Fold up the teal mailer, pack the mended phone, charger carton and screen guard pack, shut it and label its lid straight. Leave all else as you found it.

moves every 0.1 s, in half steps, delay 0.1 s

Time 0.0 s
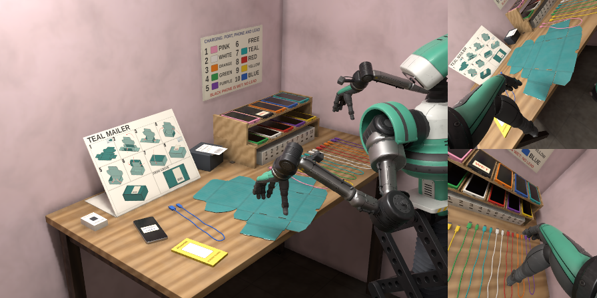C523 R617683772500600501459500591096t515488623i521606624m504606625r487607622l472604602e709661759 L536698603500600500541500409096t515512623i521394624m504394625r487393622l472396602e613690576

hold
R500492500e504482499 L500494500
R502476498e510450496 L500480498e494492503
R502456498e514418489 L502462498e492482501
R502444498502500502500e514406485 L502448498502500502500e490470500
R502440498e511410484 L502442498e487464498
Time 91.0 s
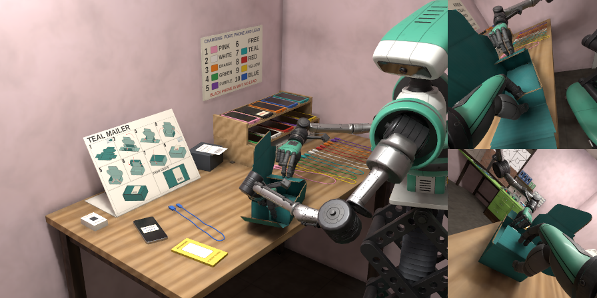C523 R553718691479591464465459416042t515518624i524575625m506576625r490540566l478539560e651685737 L538727643525596511478516404000t515461624i524449626m506447625r490457556l478459551e572684552

R496538490539504503500t500503500i500497500m500497500
R497534494534504506500t500504500i500498500l500500499
R495526497528504507500t501507499i500497500m500497499r500500498l501500498
R496518501523504506500t501507499i500496500m500496499r500500497
R496514503523504506500t500506499i500495499l501501498
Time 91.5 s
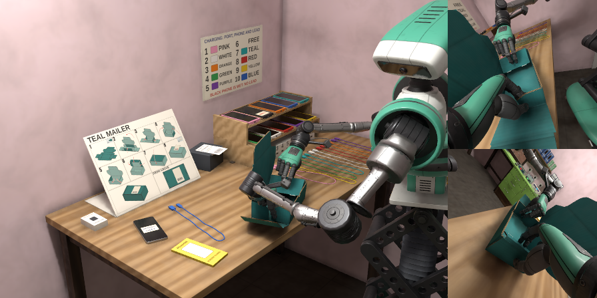C523 R553725691474596491464482409033t516524624i524572625m506572625r490540564l479539558e651683739 L538727643525596511478516404000t515461624i524449626m506447625r490457556l478459551e572684552

R496510503523504504500r500501498
R496510503523506504500t500504500i499496500m500498500
R497510505519506507500t500504499m500497500l500500499
R497508507516504509500i499496500r500500499e507492507
R499508508508500511500t500504499i500495499m500497499
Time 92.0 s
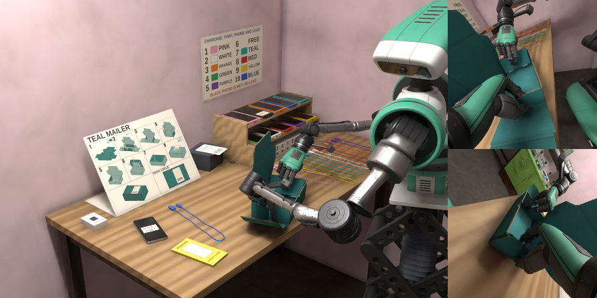C523 R553727692469595509461496408024t515530623i523569625m506568625r490541563l479540556e652682740 L538727643525596511478516404000t515461624i524449626m506447625r490457556l478459551e572684552

R500504510502498512500t500504499m500497499
R502506510496496513500i500495499
R500504510494496515500t500504499i499495499m500497499r500500499l500500499
R500504510492494512500t500504500i499494499m500496500
R499502508491494508500t500504499m500496499
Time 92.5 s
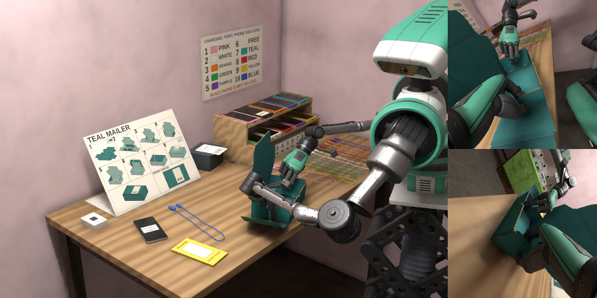C523 R553727693458591506464490407017t516535622i524568625m506567624r490541561l479540555e657681741 L538727643525596511478516404000t515461624i524449626m506447625r490457556l478459551e572684552

R497502509490494504500t501505499i499492499m500494499r500501499
R497500507490494504500t501506499i499491498m500493498
R497500507490494504500t501506499i499490498m500492498l500501499
R499500506490494504500t501508497i499489497m500491497r500500499
Rt501510497i499489497m499491497
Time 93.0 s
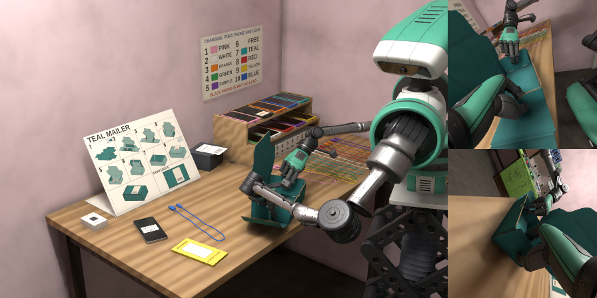C523 R553728694455589497470482406013t516537622i524566626m507565625r490541560l478541555e659682741 L538727643525596511478516404000t515461624i524449626m506447625r490457556l478459551e572684552

R499500504496498501500t501511496i499488496m499490496r499500499l500500499
Rt501511496m499490496r499501499
Rt501512496i498487497m500489496r500501499
Rt501513495i498487496m500489495r500501499l501500499
Rt501514495m500488495r500500499
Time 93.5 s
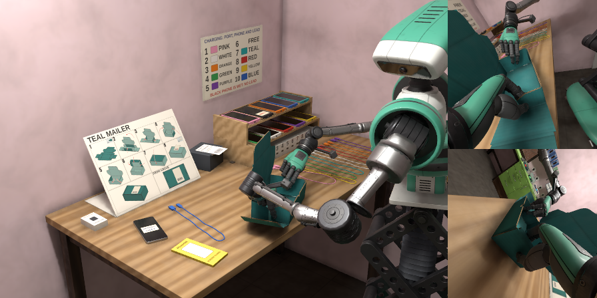C523 R553728694454589496471480406011t516538622i524565626m506564625r490542559l478541554e659682741 L538727643525596511478516404000t515461624i524449626m506447625r490457556l478459551e572684552

Rt502515494i498487496r500500499
R496502503504502497500t502516493i498486495m499488494r500500498l500501499
R496510499513506494500t502515495i498487496m499489495r500501498
R495514497517508493500t501512495i498488496l500501499
R496518499513508494500t501511496i498490497m499491496l500500499
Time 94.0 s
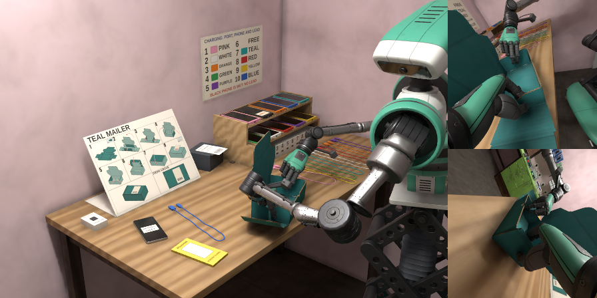C523 R553728694456590504467488406009t515539622i524563625m506563624r490543557l478542552e658682741 L538727643525596511479516404000t515461624i524449626m506447625r490457556l478459551e572684552

R496524499509506494500t502510497m499492497r500500499l500500499
R496528501507504495500t503509498i499493498
R496532499507504495500t503509497m500494498
R496534501507504495500t502509497m500496499
R498534500507502495500
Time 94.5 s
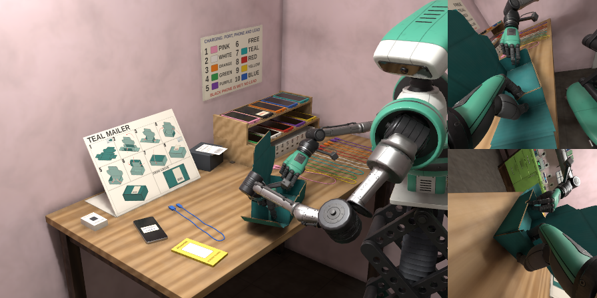C523 R553730694458590512463495407006t515538622i523558624m506558623r490543555l478542551e657682741 L538727643525596511479516404000t514461624i524449626m506447625r490457556l478459551e572684552

R498534500503502493500
hold
hold
hold
R498532502501500494500
R498536500
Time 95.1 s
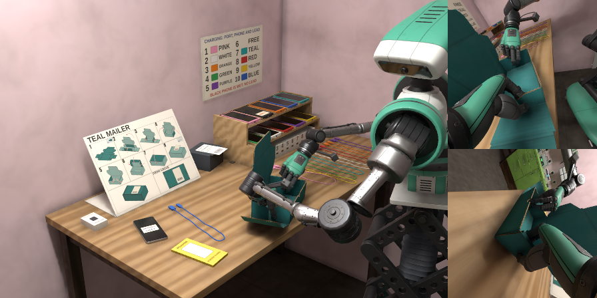C523 R553730694458590514462497408006t514537622i523557623m506558623r490543555l478542551e656682741 L538727643525596511479516404000t514461624i524449626m506447625r490457556l478459551e572684552

R498536500501500494500
Rt502507498i500499500m500499500r500500501
Rt501503499
Rt500499500i500501500m500501500
R500534502i500502500m500502500r500500501
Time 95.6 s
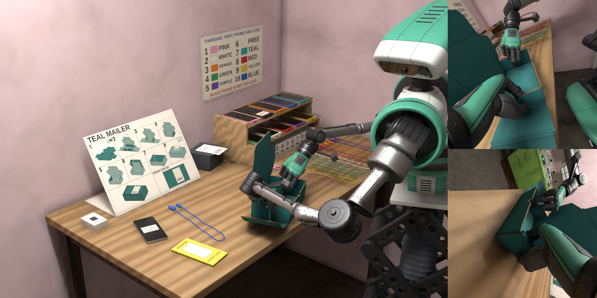C523 R553731693459590516462498408007t514536622i523557624m506558623r490543554l478542551e656683740 L538727643525596511479516404000t514461624i524449626m506447625r490457556l478459551e572684552

Rt500499500i500503500m500503500r500500501
Rt500499500i500503500m500503500
Rt500499500m500503500
hold
Rt500499499i500501500
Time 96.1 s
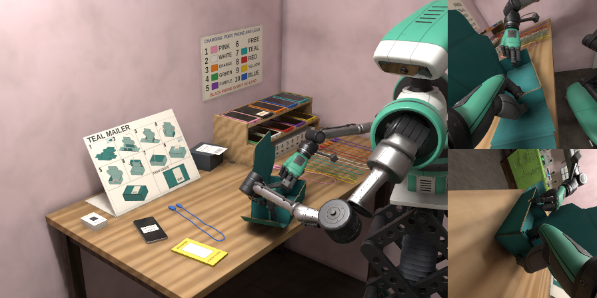C523 R552731693458590515462498408014t514533623i523561623m506562623r490543553l478542551e655683740 L538727642525596511479516404000t514461624i524449626m506447625r490457556l478459551e572684552

hold
hold
Rt500501500r500500503
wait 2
R503526506r500501504 L499516504489506498500
R503520506 L497514509484512501500
R503518504 L498512514480514503500
Rr500501503 L498510513481514505500
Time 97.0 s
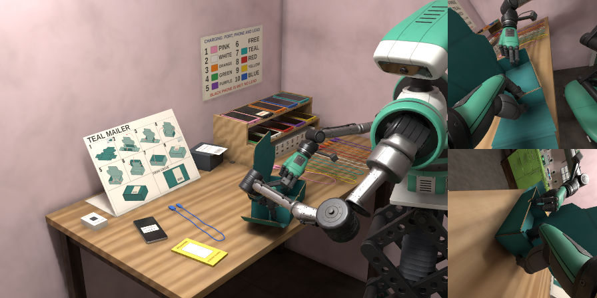C523 R553731693459590515462498408014t514533622i523562623m506563623r490544554l478542551e656683740 L538727643523597505474511404000t515462624i524449626m506447625r490457556l478459550e569683555

L497506509486510502500
Rr499500503 L496502503t502491497i499505498m499504498l500499500
L496500501t500497499i500502499m500501499l500499500
Lt500501500i500499500m500499500l500501500
Lt500501500m500499500l500501500
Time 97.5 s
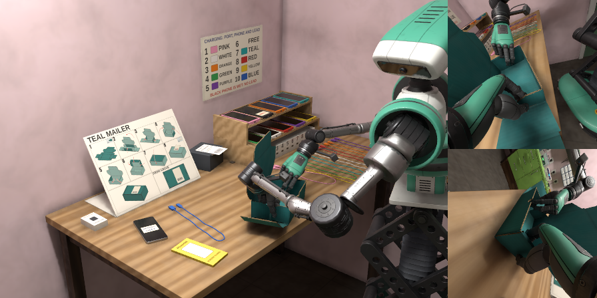C523 R553731693459590515462498408014t514533622i523562623m506563623r490544555l478542551e656682740 L538727644520598497468503405000t515463624i524449626m506447625r490457556l478458550e567683557

L498502502t500501500i500498500m500498500
Lt500502500i500498500m500497500
Lt500505500i499493500m500494500r500501501l501500502
Rr500500502 Lt500511500i499490499m500489500r500500503l501501506
Lt500508500i500488499r500501504
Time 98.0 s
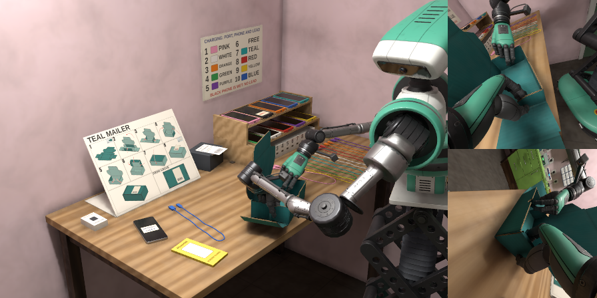C523 R553731693459590515462498408014t514533622i523562623m506563623r489544555l478542551e656682740 L538726644521598497468503405010t515467624i524444626m506441625r490457557l478459551e567683558

Rr501500502 Lt500504500i500491500r500504505
Lr500502505l500501507
Lr500501505l501501506
Lr500499504l501500506
Lr500500503
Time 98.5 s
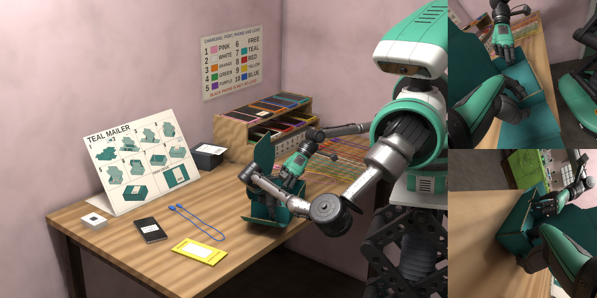C523 R553731693459590515462498408014t514533622i523562623m506563623r491544555l478542551e656682740 L538726644520598497468503405025t515473624i523433625m506434625r490460565l479461561e567683557

L498500500498500500500r500500502
L492474501500500510500l500500502
Rr499499502 L489442504503500520500r500500499
L484420503507500527500l500500499
L485420494509500527500l500501497
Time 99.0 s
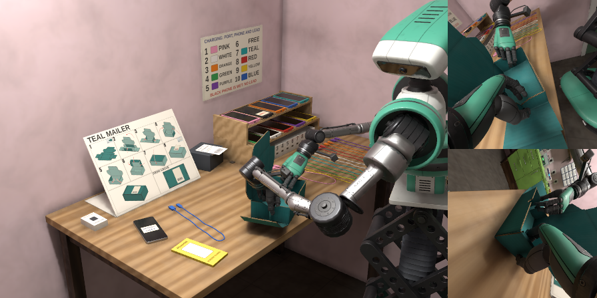C523 R553731693459590515462498408014t514533622i523562623m506563623r490543555l478542551e656682740 L537719645511599498468502405025t515473624i523433625m506434625r490460567l479461564e567680554

L480430465516498522500
L474440433527496516500l500500498
L468458406532494509500
L466476396533496502500
L464498395532498495500l500500499
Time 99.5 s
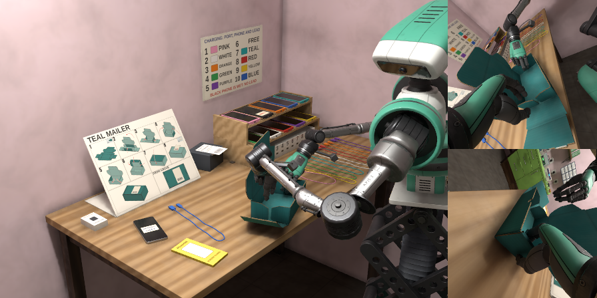C523 R553731693459590515462498408014t514533622i523562623m506563623r490543555l478542551e656682740 L530704631495598518470515406025t515473624i523433625m506433625r490460566l479461560e575671535

L462516395529500489500
Rr501500502 L462528395528500485500
L463532401526502483500
L477524435516502489500
L489512473
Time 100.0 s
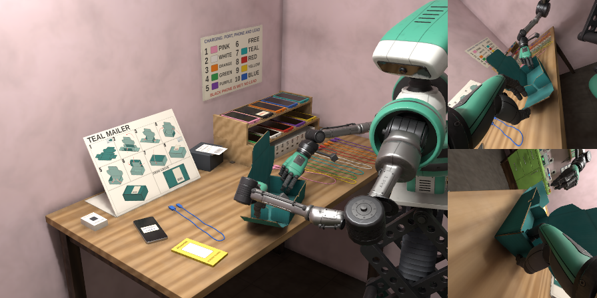C523 R553731693459590515462498408014t514533622i523562623m506563623r491543555l478542551e656683740 L522707607505591541473541413025t515473624i523433625m506433625r490460566l479461560e583671529

L498504498
hold
Rr499500502
hold
hold
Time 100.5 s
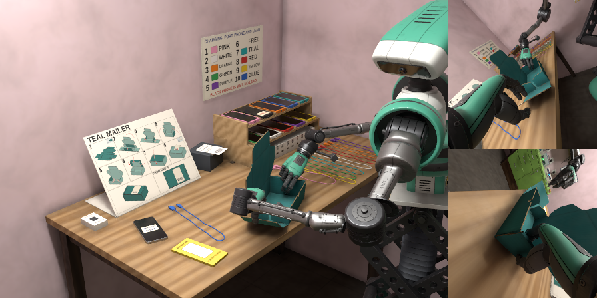C523 R552731693459590515462498408014t514533622i523562623m506563623r490543555l478542551e656682740 L522708605505591542473542413025t515473624i523433625m506433625r490460566l479461560e583671529

L496502501
hold
hold
Rr500499502 L498502502
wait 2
L490530504509506494500t500495500i500505500m500504500
L486556511519512491500
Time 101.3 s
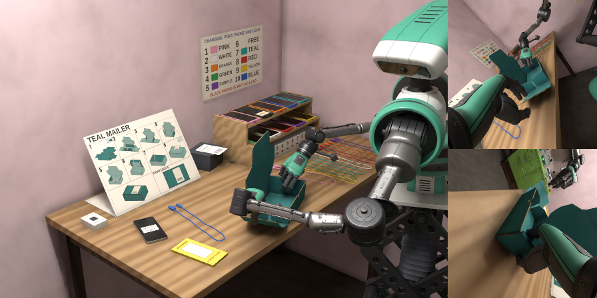C523 R552731693459590515462498408014t514533622i523562623m506563623r490543554l478542551e656682740 L521708605506591542473542413025t515473624i523433625m506434625r490460566l479461560e582673530

Rr500500502 L492562524517510493500t500495500i500505500m500504500
L501544532t500495500i500505500m500504500
L510514537500500500500t500498500i500502500m500501500
L515486540t501488496i499506498m500505498r500500498l500499498
L515472542t500498499i500502499m500501500r500500501l500499500
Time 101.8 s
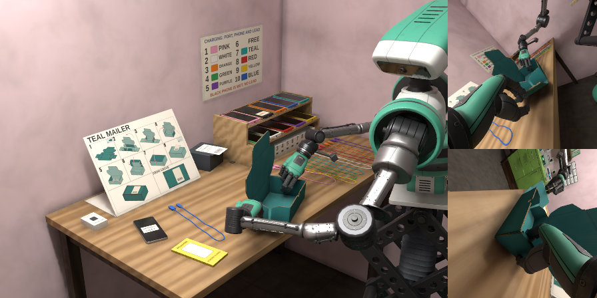C523 R552731693459590515462499408014t514533622i523562623m506563623r490543554l478542551e656683740 L521718612512586550470551419010t515466624i523441625m506440624r490460566l478461560e580680537

L516472544t500496499i500502500m500500501r499500500
L516476546t500505501i501496501m500494502r500500501e496496499
L516478546t500513501i501488501m500487502
L516482548t500519502i500484501m500483502
L516484548t500516501i500486500m500485501
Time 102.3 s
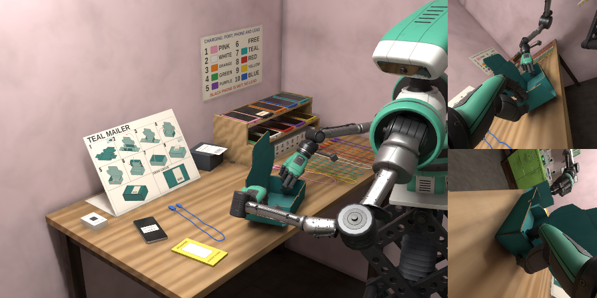C523 R552731693459590515462498408014t514533622i523562623m506563623r490543554l478542551e656683740 L526711622512586549470550419018t515469624i524436625m506436625r490460566l478460560e580680537

L517488550i500492500m500489500
L517492550
L519498550m500496500
L519502550
L519510550m500499500
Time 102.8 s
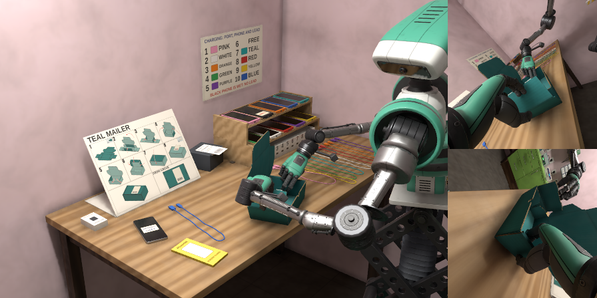C523 R552731693459590515462499408014t514533622i523562623m506563623r490543554l478542551e656683740 L531708634512586549470550419043t515481624i524425625m506422625r490460566l478460560e579682541

L516516548m500502500
L513526540m500504500
Rr501500502 L509534531496500503500
L508536523485502507500
L505534517472500513500
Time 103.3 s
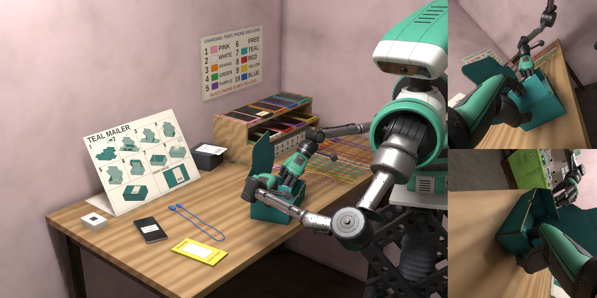C523 R552731693459590515462499408014t514533622i523562623m506563623r490543554l478542551e656683740 L535714644511587548470549418043t515482624i524424625m506425625r490460566l478460560e578686546

Rr500500502 L504534511469498522500e483480495
L503536508472498527500t500497500i500503500m500502500
Rr499500502 L503532506480498528500t500496499i500502499m500501500
L499526504484496525500t500493499i500503500m500503500r500500498l501500498
L498518502485496521500t500493499i500503500m500503500r500500497
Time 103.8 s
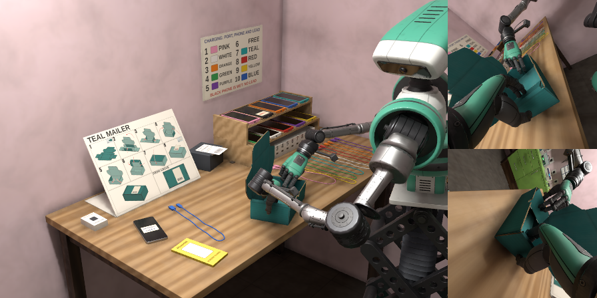C523 R552731693459590515462498408014t514533622i523562623m506563623r490544555l478542551e656682740 L535722646493596528464524410038t515479624i524426625m506426625r490460566l478460560e576682544

L496512501487496518500i500503500l500500498
L496510499487496520500t500496500i500504500m500503500l500500498
L496510499487494520500i500504500r500499499
L496508499489494518500t500498500i499505500m500503500
Rr500499502 L495508497494496515500t500497499i499505499m500503499
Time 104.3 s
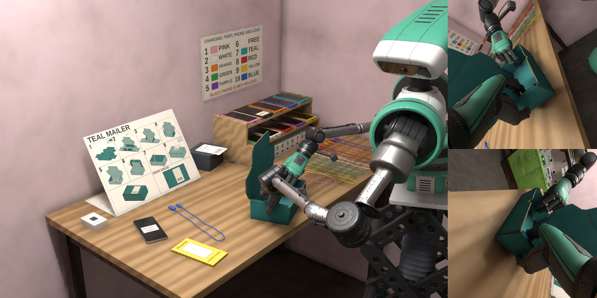C523 R553731693459590515462498408014t514533622i523562623m506563623r490544555l478542551e656682740 L534724645475595517466508406027t515472623i524429625m506430625r490459563l479460556e576681542

L495506495500500514500m500503499
L495504493506502511500t500497499i500505499m500503499r500500499
L493504493512504510500t500497500m500503500l500500499
L492504491515504507500t500496499i499505499m500504499
L492504491513504504500t500496499i499506499m500505499r500500499
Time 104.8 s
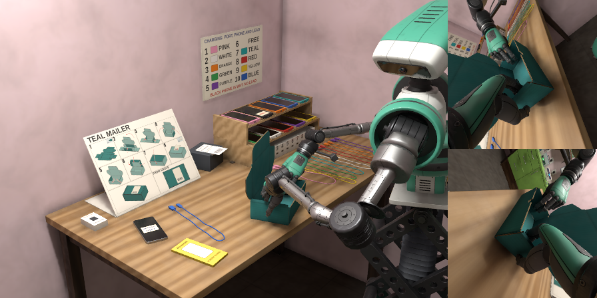C523 R552731693459590515462498408014t514533622i523562623m506563623r490543555l478542551e656683740 L534725644465591521464508407022t516467623i524431625m506431625r490459562l479460556e579680538

L493502493510506498500t500495499i499507499m500506498
L493502495510506496500t500495499i499508499m500507498
L493500495510506496500t501495499i499509498m500508498r500499499l500499499
L493500495510506496500t501495499i499510498m499509498
L493500495510506496500t501495499i499511498m499509497
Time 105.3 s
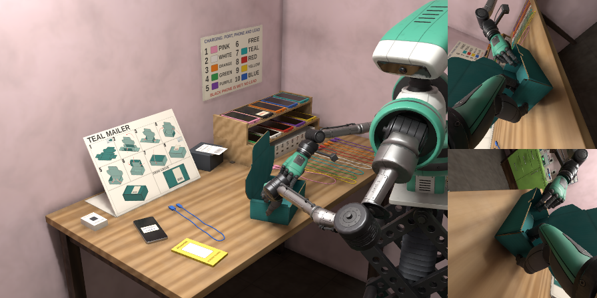C523 R552731693459590515462498408014t514533622i523562623m506563623r490543555l478542551e656683740 L533725644468589531460517410014t516460621i524431625m507432625r490459561l478460555e581680537

Lt500494498i499512497m499510496r499500499
Rr500500501 L495500495t500494498i498512497m500511496l501500499
Lt501493498i498512497r500500499
Lt501492497i498513497m500511496r500500499
Li499513496m499512495r500499499l500500499
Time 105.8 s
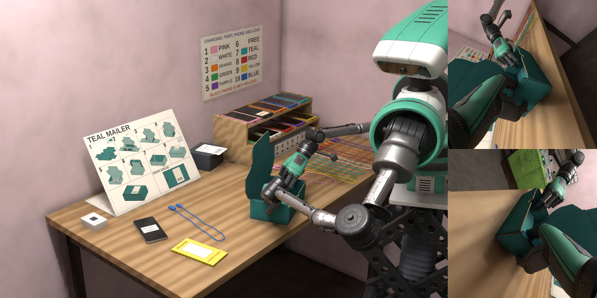C523 R552731693459590515462498408014t514533622i523562623m506563623r490544555l478542551e656683740 L533726644470589535458520412011t516458621i524433626m507433625r490458559l479459554e581680537

Lt501491496i498514496r500499499
Lt501490496m499513495r500499499
Lt501489495i498514495r500500499l500499499
L496502499496498501500i498515495r500500498
L498508502487494504500t502491496i499513496m500512495l500499499
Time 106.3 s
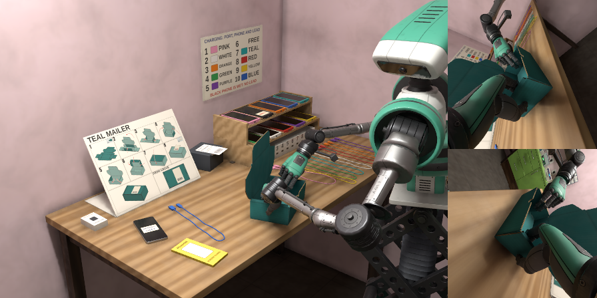C523 R552731693459590515462499408014t514533622i523562623m506563623r490544555l478542551e656683740 L533726644470589535458520411009t516458621i524433625m506434625r490458558l478459552e581680537

L499512504483492507500t501493497m500511495r500499498
Rr500499501 L498518502485492507500t501494497i499510497m500509496l500500499
L498524500489494504500t501494498m500507498
L498528500490496502500t502494498i499507498
L498530500490496502500i499505499m500505499
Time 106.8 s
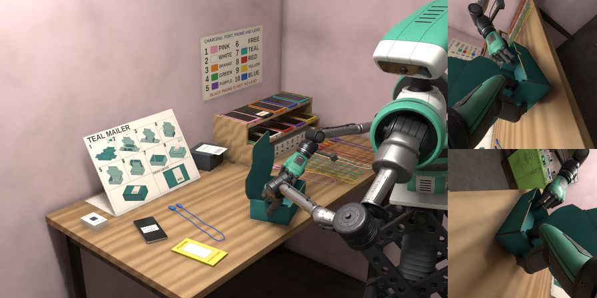C523 R552731693459590515462499408014t514533622i523562623m506563623r490543554l478542551e655683740 L533727644463590524463509408007t515459620i523438624m507437624r490457556l478458551e580680538

L498534500490496500500t502494499i499506499m499506499
L498536498492498499500
L498534498493498497500i499505499
Lt502491497i499505499m500505498
hold
